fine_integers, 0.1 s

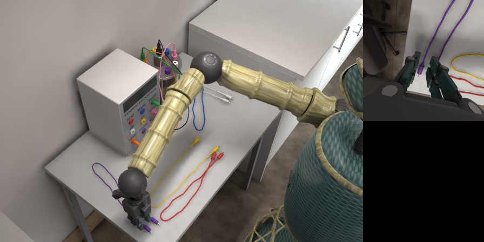R 659 271 40, -5 1 -100, -35 -94 0, 25. Base. Camera 357 805 1283, 19 -62 -76, -95 -31 2
65871,27098,4040,-30860,5503,792,2542,0,0,0

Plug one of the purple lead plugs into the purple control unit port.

65762,27155,2920,-30863,5513,729,2576,-2,0,-2
